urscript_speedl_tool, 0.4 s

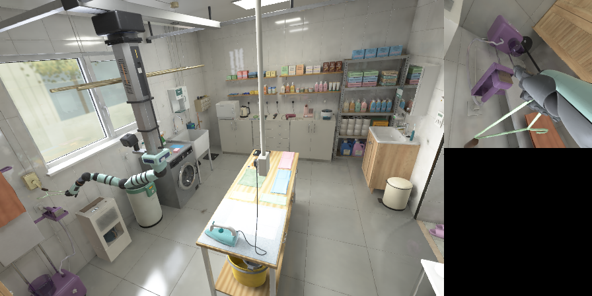R -1499 940 1508, -97 10 20, -5 78 -63, 0, tips 59 98 79, 23 56 72, 5 53 76, -12 52 75, -29 49 70. Base. Camera 2083, -5 41 91, 99 11 0

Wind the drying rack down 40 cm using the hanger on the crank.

speedl(in_tool([-0.039, 0.030, -0.007, -0.01, 0.00, -0.02]), a=5)
rq_move(255)
set_thumb([0.000, 0.000, 0.000])
set_index([0.000, 0.000, 0.000])
set_middle([0.000, 0.000, 0.000])
set_ring([0.000, 0.000, 0.000])
set_little([0.000, 0.000, 0.000])
set_base([0.000, 0.000, 0.000])
